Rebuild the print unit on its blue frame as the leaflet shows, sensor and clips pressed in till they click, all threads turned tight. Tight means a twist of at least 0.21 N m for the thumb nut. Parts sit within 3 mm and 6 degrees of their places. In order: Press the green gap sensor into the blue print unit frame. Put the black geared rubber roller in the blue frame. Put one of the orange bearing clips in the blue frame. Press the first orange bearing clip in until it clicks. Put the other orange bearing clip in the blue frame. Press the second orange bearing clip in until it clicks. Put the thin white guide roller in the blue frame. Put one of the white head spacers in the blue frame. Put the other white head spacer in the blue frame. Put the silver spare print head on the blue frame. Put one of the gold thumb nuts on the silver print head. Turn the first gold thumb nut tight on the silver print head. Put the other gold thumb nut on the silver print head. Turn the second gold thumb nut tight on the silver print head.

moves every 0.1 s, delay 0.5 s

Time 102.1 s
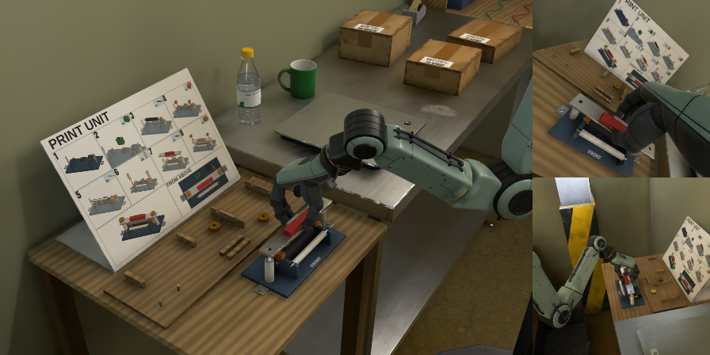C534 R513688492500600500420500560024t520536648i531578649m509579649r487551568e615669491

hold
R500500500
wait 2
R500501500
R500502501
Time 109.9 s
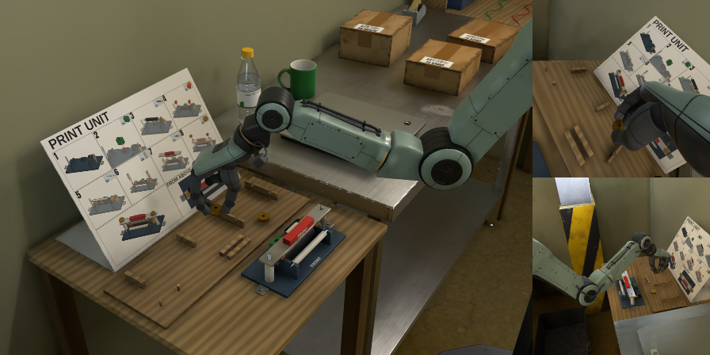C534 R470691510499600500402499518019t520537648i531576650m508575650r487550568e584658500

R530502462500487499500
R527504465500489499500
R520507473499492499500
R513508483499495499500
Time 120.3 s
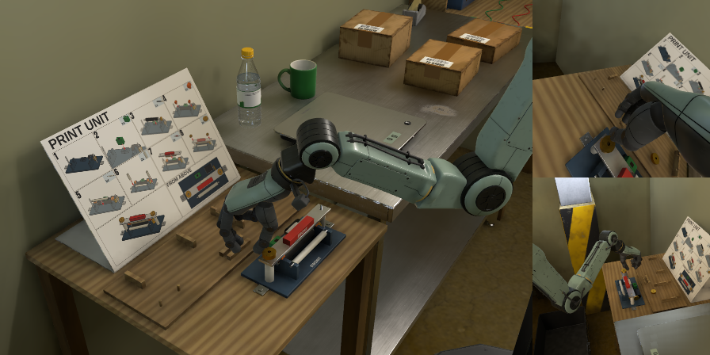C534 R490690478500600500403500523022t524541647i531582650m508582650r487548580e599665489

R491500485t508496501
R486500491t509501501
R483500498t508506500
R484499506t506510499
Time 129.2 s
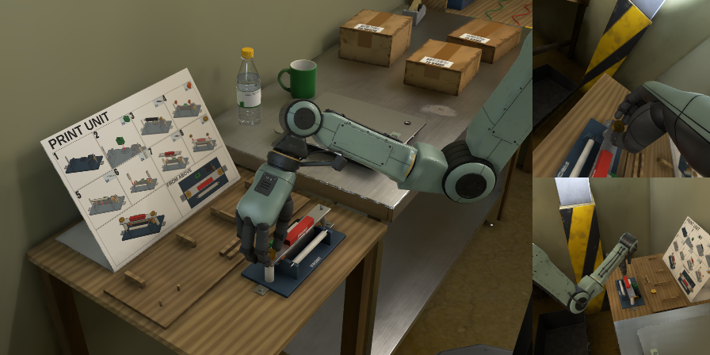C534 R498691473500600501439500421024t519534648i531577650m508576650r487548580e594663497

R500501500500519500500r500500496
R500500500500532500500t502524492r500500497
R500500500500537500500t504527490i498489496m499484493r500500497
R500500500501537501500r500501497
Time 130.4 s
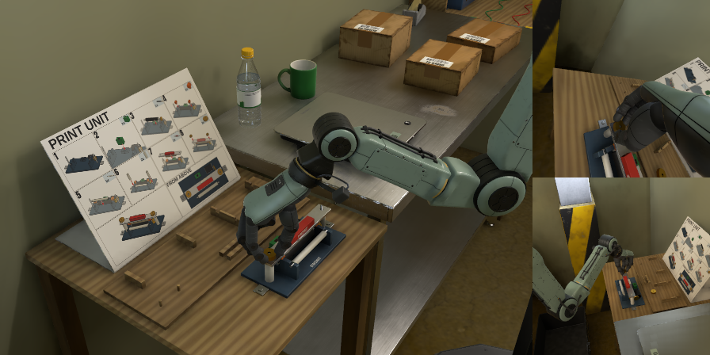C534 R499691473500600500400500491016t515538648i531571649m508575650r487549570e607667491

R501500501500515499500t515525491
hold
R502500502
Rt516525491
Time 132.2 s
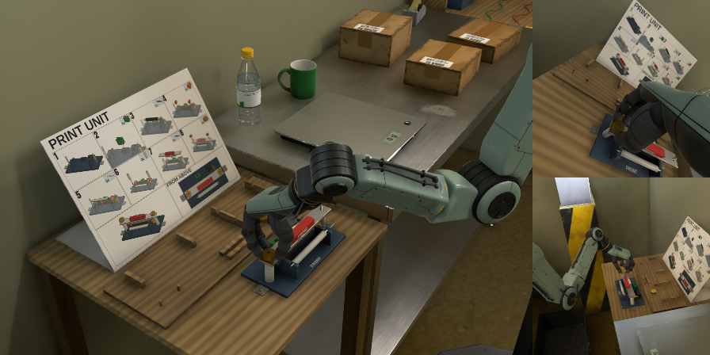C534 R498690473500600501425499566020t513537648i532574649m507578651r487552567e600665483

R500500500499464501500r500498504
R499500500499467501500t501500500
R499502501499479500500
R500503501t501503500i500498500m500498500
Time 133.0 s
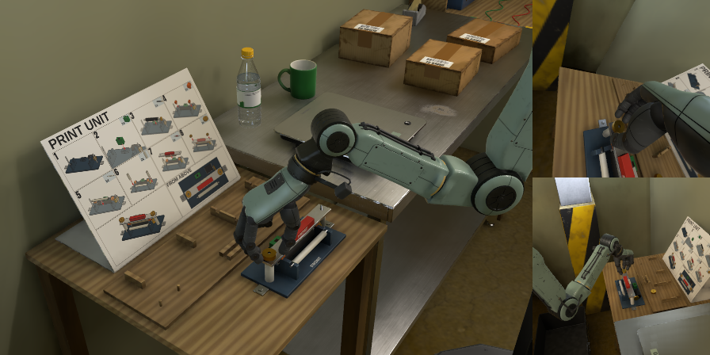C534 R499691473500600501404500472033t519531649i531582650m508582650r487548579e605667492

Rt501506498i499498499m500496498
Rt502518495i498494497m500492496r500500498
Rt503527492i498490496m500488495r500500496
R500500500500502500500t502521494i499492497m500490496
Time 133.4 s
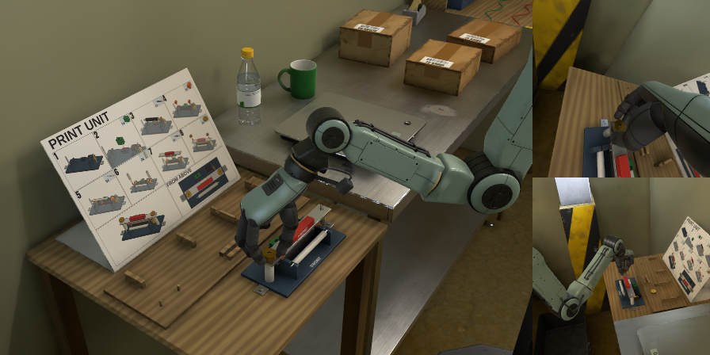C534 R499691473500600500406500466022t519536649i531577650m508577650r487548579e605667493

R500500500500515500500r500500496
R500500499500528500500t502519494r500500497
R500500499501534501500t504521493i498491497m499488495r500500497
R499500500501535501500t507523492i497491497m499486494r500501497
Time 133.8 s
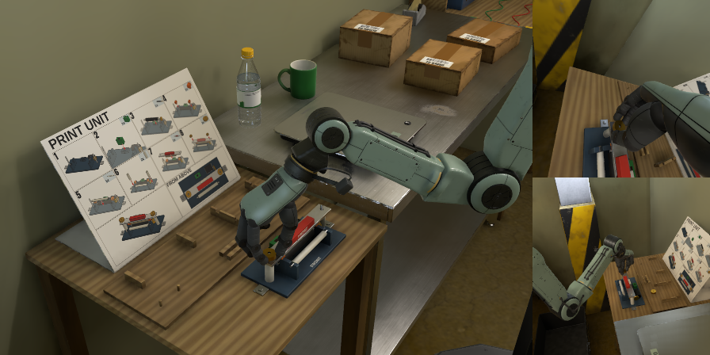C534 R499691473500600500406500466019t519537649i531573650m508575650r487548579e605667493

R499500501500535500500t510526491i497490496m498484493r500501497
R500500501500536500500t513527490i497490496m498483493r500501497
R500500501501536500500i498490497m498482493r500501497
R501500502501533499500i498492498
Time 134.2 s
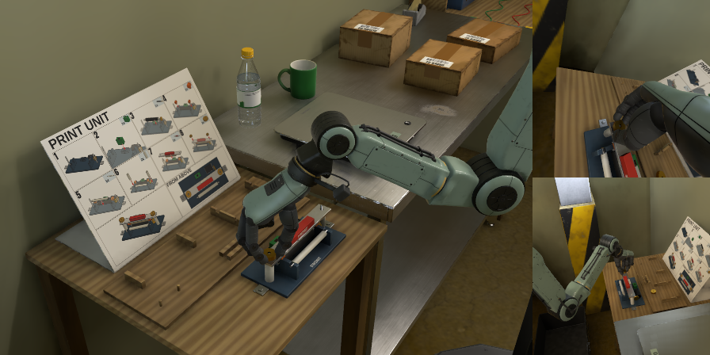C534 R499691473501600500401501487017t516538648i532572649m509576650r487548574e607667491

R501499502500521499500
Rt513526491i498492497m499480491r500502499
R501500503500502499500
hold
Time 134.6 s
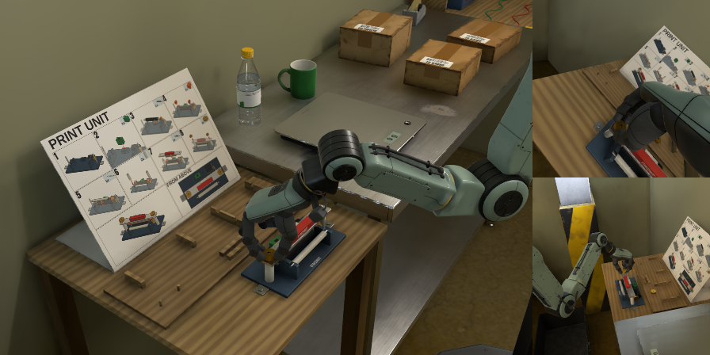C534 R498692472499600500408500540016t516539648i531570648m508578650r487549570e605667486

Rt516527491
hold
Rt513520494i498495498m499484493
R502499503t504507498i499498499m500494498
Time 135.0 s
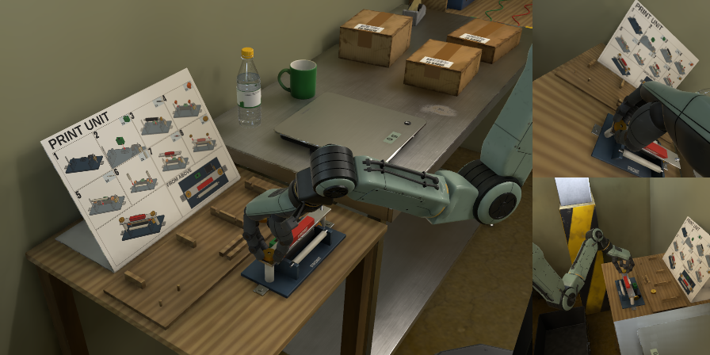C534 R498691472499600500425499566016t513539647i531569649m508579651r487551568e600665483

Rt499500500i500501500m500501500
Rt500499500
Ri500501500m500501500
Rt501499500m500501500
R501498503t501497500i499502500m500503500
R501491505t503493500i500508500m500506499r500498503
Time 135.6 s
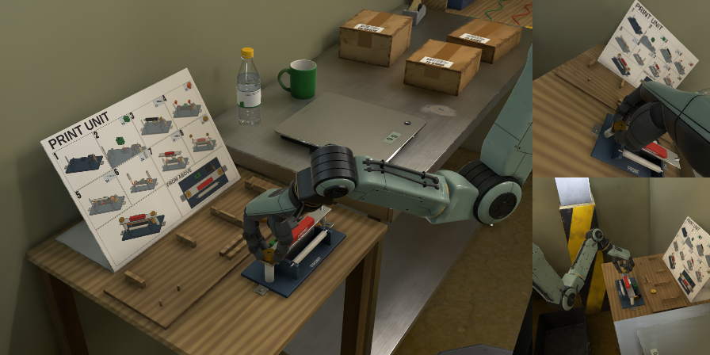C534 R498691472499600500425499566017t513539648i532570649m508579651r487552567e600665483

R501485510500498499500t504494500i499510500m500503499r500497507
R499487524500494500500t504496501i499508501m500500499r500497508
R497492540500491500500t503499501i499503501r500499507
R496496548500488500500t503499500i499501500r500500505
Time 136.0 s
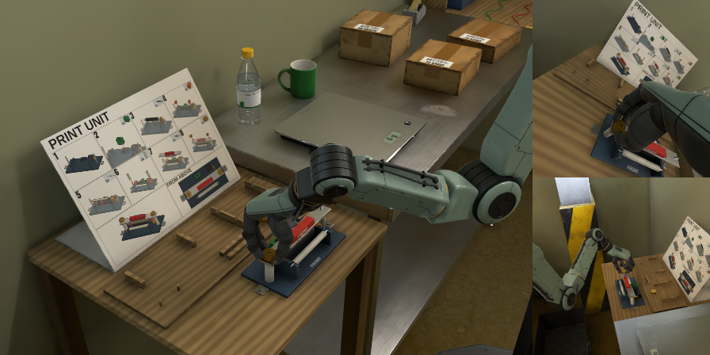C534 R498691472500600500426500567020t513537648i532572649m508580651r487552567e600664482

R496499551500486500500t502499500r500500504
R497501552500485500500i500501500
R497501551500485500500
R497507549500486500500
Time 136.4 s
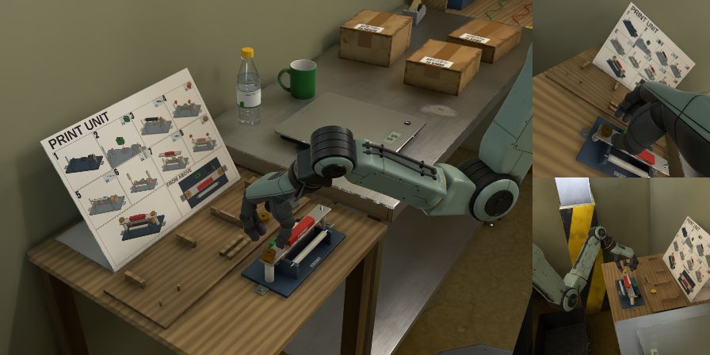C534 R498686478500600500423500564033t517531648i531582650m508584650r487549574e600665484

R497515544500488501500
R498522530500492501500
R499523515501495501500
R500515505
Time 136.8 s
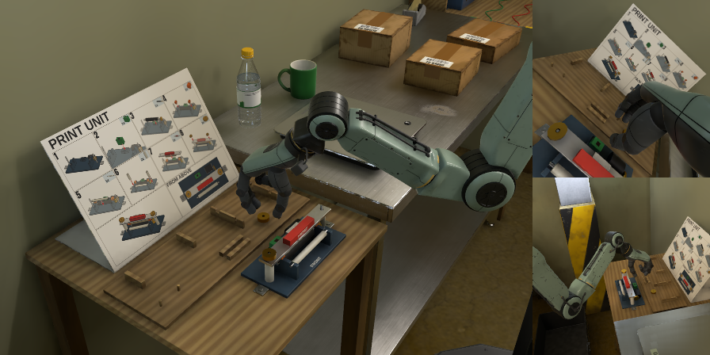C534 R497686501501600500411500546034t519530649i531583650m508583650r487549579e602666494

hold
R500500500500500500500
hold
hold
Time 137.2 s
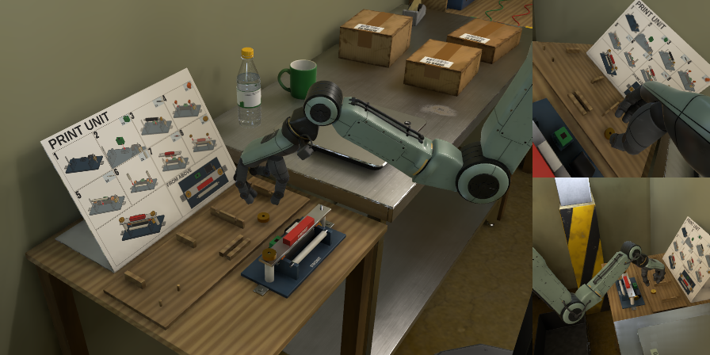C534 R495693520500600500404501528035t519529649i531583650m508583650r487549580e604666500

hold
hold
R500507500
R500516501
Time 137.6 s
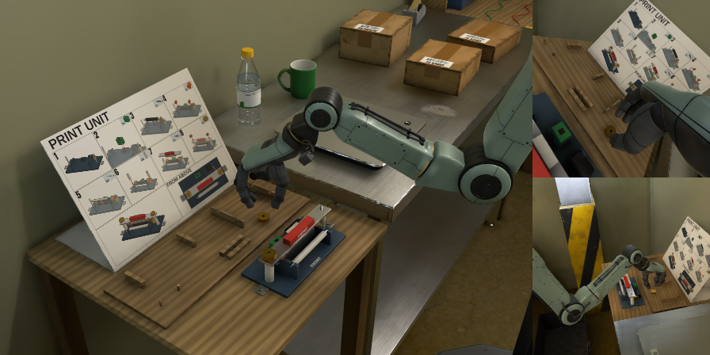C534 R495695521500600500404500527035t519529649i531583650m508583650r487549580e605667501

R501518501
R500515500
R500513500
R501511500
R501506500
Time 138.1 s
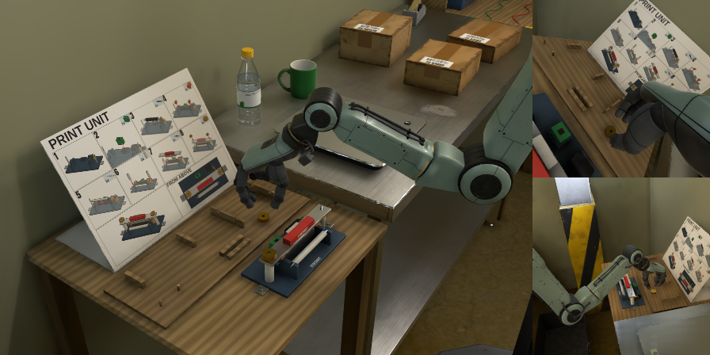C534 R495697521500600500404500527035t519529649i531583650m508583650r487549580e605667501

hold
hold
Rt500503500i500496500m500496500
Rt500507500i500493500m500492500
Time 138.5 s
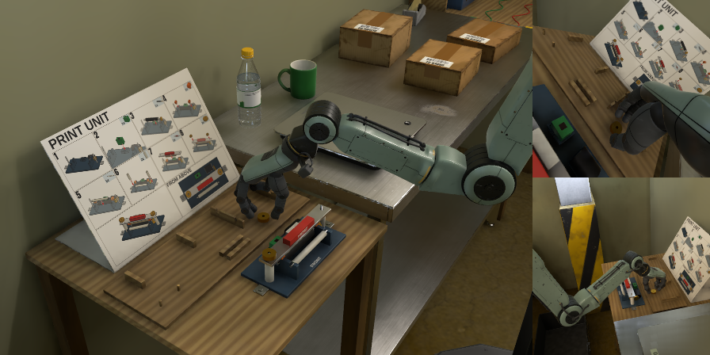C534 R495704521500600500404500527035t519529649i531583650m508583650r487549580e607667500

Rt500510500i500490500m500494500
Rt500504500i500495500m500494500
Rt500499500i500499500m500498500
Rt501504498i499498499m500496498r500500499
Rt501510497i499496498m500495497r500500496
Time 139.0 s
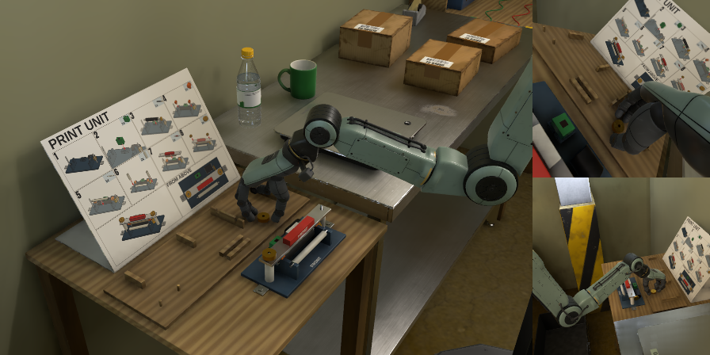C534 R495705521500600500404500527033t519530649i531582650m508582650r487549580e608667500

Rt501509498i499497499m500497498
Ri500496499m500496499r500500496
Rt500508498r500500497
Rr500500497
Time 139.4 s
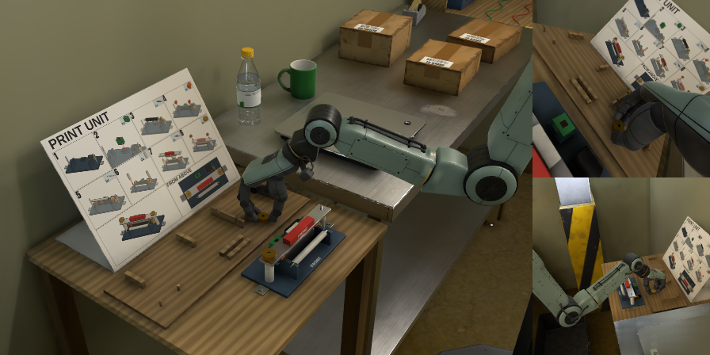C534 R495705521500600500404500527022t519535649i531575650m508576651r487549580e608667500

Rt500508498i499496499m500495498r500501497
Rr500501497
R500493500t501509498r500501497
R501480499500498500500r500501497
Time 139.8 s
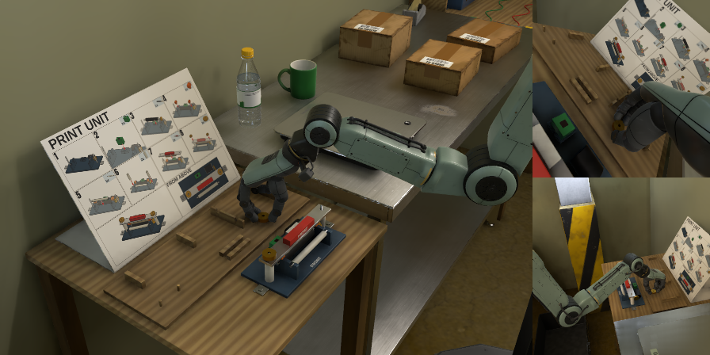C534 R495705521500600500404500527020t520536648i531575650m508575650r487549575e608667500

R506468498500494500500
R514459496500491500500t501510498m500494498r500501498
R526462493500488500500t501511497i499495498r500501499
R538473490500485499500
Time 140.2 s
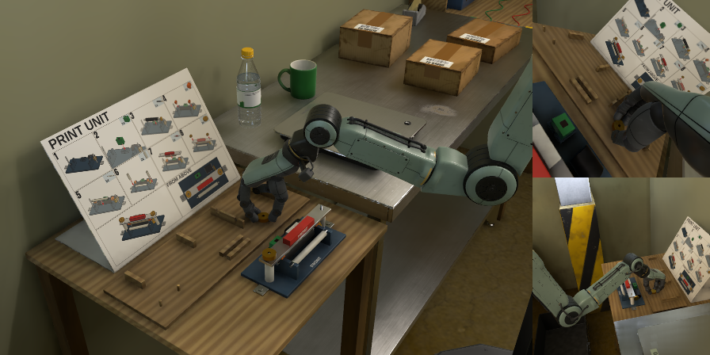C534 R495705521500600500404500527020t519536648i531574650m508575650r487550571e608667500

R546486487499485499500
R549496487499487499500t501511497i499495499m499493497
R543503488500489499500
R530507491500493499500
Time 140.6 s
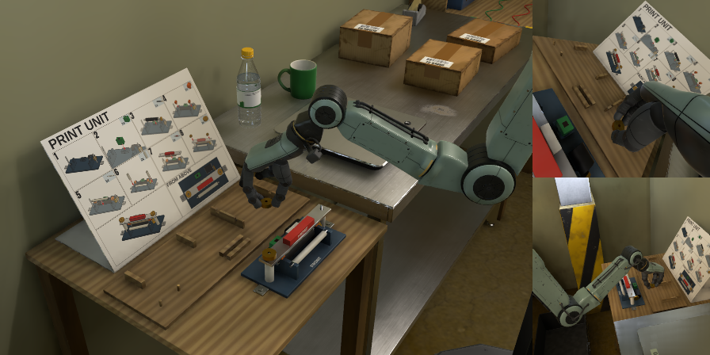C534 R498692520499600501402499519019t519536648i531574650m508575650r487551568e607667501

R517508495499496499500
R508505498
R503502500
hold
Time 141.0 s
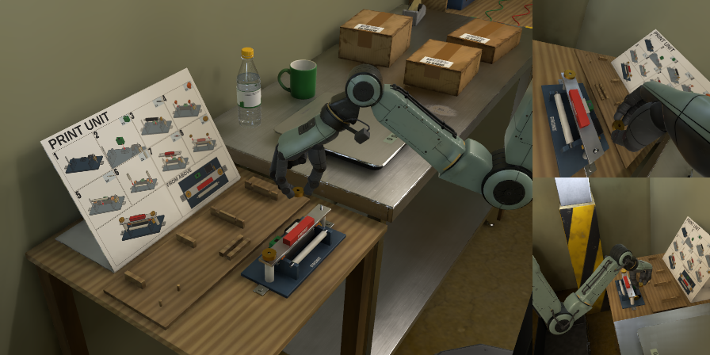C534 R514684516499600501400499500019t519537648i531574649m508575650r487551568e620670499

R501500499500500499500
hold
R500500500
hold
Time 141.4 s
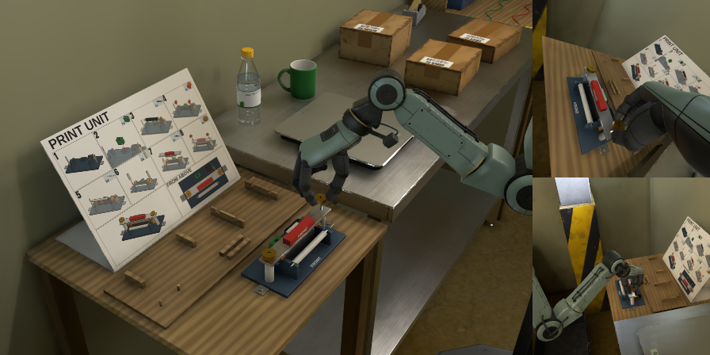C534 R526687512499600500400499491019t519537648i531574650m508575650r487551568e628671497

hold
R500502500
R500504499500500501500
R500504499
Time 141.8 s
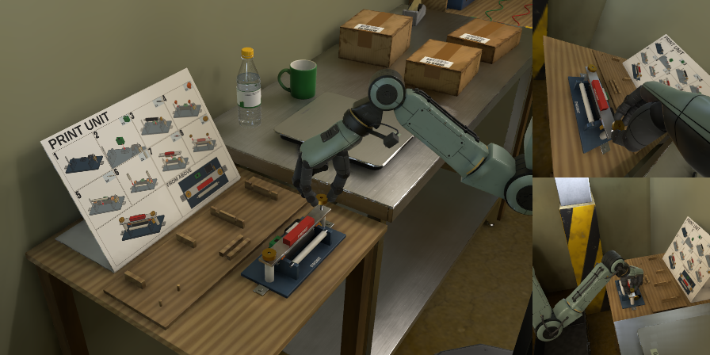C534 R527687512500600500400500491019t519537648i531574650m508575650r487551568e628671497

R501503500
R501503500
R500503500
hold
hold
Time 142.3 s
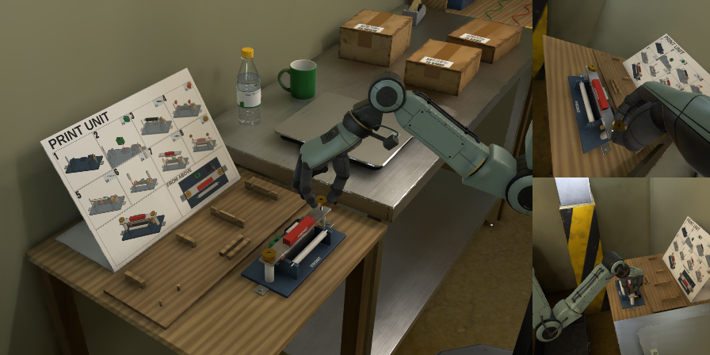C534 R527688512499600500400499491019t519537648i531574650m508575650r487551568e629671497

hold
hold
hold
R500501500
